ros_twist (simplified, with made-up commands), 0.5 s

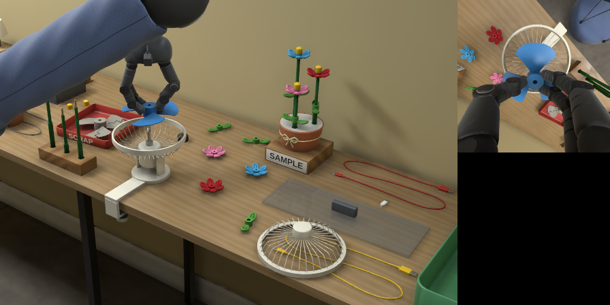R 489 -583 188, 1 0 -100, -15 99 0, 21, tips 0 -22 176, 15 23 178, -15 20 177. Base. Camera -1004 -922 903, 87 9 -49, 11 -99 1

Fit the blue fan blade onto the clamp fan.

twist: {linear: {x: -0.025, y: 0.002, z: -0.023}, angular: {x: 0.00, y: 0.00, z: 0.00}}
gripper: {position: 0.006}
thumb: {thumb_x: 0.000, thumb_y: -0.010, thumb_z: 0.007}
index: {index_x: 0.000, index_y: 0.009, index_z: 0.004}
middle: {middle_x: 0.000, middle_y: 0.007, middle_z: 0.004}
cmd_vel: {linear: {x: 0.000, y: 0.000}, angular: {z: 0.000}}
